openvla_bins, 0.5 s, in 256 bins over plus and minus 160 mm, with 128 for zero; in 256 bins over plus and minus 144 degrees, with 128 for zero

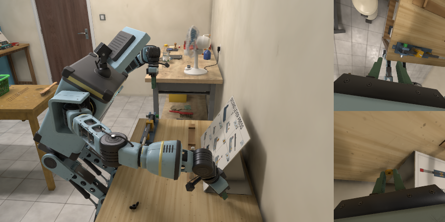R 210 316 933, 44 70 57, -47 -36 81, 21. L -82 -156 1547, -1 97 25, -9 25 -96, 39. Base. Camera 732, -1 -90 -43

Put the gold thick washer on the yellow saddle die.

71 38 119 125 106 122 38 128 128 128 128 128 128 90 128 128 128
